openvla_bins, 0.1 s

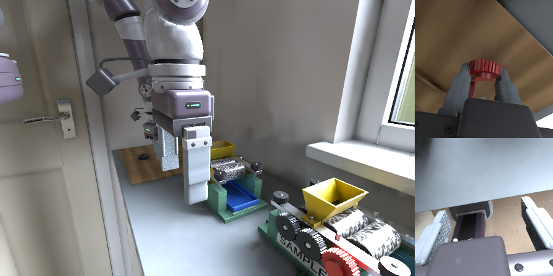R -38 54 300, -1 96 29, 47 26 -85, 94. L -143 53 701, 8 90 43, -54 40 -74, 34. Base. Camera 304, 0 -96 -28

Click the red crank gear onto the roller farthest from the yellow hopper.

128 128 128 128 128 128 255 130 130 118 121 120 118 0 128 128 128
